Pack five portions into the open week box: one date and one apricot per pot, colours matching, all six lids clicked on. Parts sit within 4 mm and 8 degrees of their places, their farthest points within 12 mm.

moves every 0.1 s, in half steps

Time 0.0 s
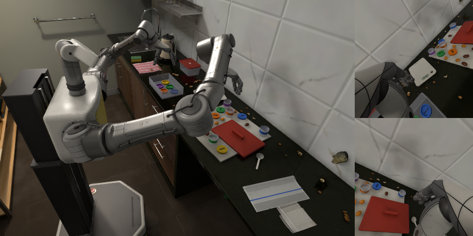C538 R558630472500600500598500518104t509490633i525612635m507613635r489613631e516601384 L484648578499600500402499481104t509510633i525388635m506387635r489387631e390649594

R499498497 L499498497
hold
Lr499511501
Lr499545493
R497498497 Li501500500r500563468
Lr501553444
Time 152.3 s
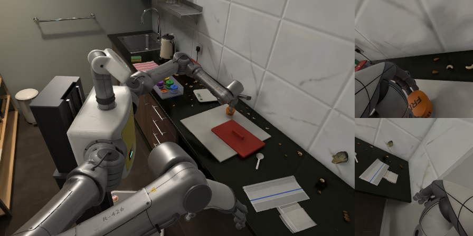C538 R527634324500600500600500501104t509490633i525612635m506613635r489613631e433600273 L590698533498600503475502403050t513484634i526419635m507418635r489454560e508634553

Lt500487499
Lt500485498i499506499m499508498
L498500499t501477496i499510499m499511497r500500501
L498502499t501476496m499512497
L497506501t501475495i499512498m500513496
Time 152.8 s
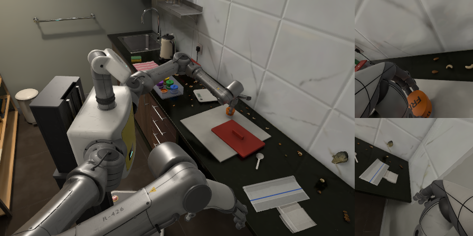C538 R527634324500600500600500501104t509490633i525612635m506613635r489613631e433600273 L590698533498600503475502403049t513484634i526419636m506418635r489454561e509635552

L497510501t501475496r500500499
L497514501t501475496
L497518501t500475495i498511498
Lt500475495m500512497
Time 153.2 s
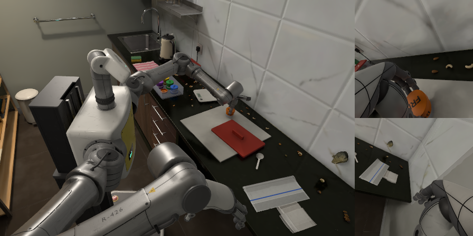C538 R527634324500600500600500501104t509490633i525612635m506613635r489613631e433600273 L590699533499600503475502403048t513484634i527420635m507419635r489454560e509635552

Lt500475495
Lt500475495
Lt500475495
L497510501t500477496i498510499m500511498
Re503502499 L497488501t500479497i498509499m500510498e503486497
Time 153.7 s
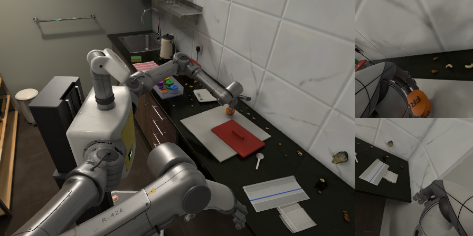C538 R527634324500600500600500501104t509490633i525612635m506613635r489613631e434600273 L590699533499600503475502403048t513484634i526420635m507419635r489454560e509636552

L495460503t499481497i499508499m500509498
L477432514500498500500t499482498
L452416527503496499500t499483498i499508499m500509498
L428430543503496499500t499484498i499507499
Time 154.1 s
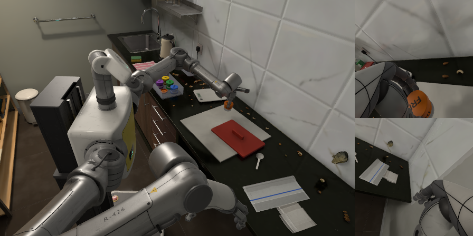C538 R527634324500600500600500501104t509490633i525612635m506613635r489613631e433600273 L584686536499600504476503403049t513484634i526420636m507418635r489454560e504629555

L414452553502496501500t499484498m500508498
L406476559502496501500t499484497
L406488561504494501500t499484498
L403496562504494501500t499485498
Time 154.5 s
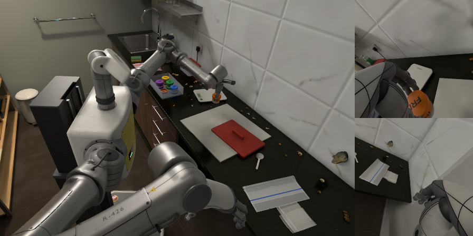C538 R527634324500600500600500501104t509490633i525612635m506613635r489613631e433600273 L566682548499600506479505402049t513484634i526420636m507418635r489454560e486622564

L401496562t499485498
L402498560503496499500t499485498
L402498560503496499500t499485498
L402498560502494501500t499485498
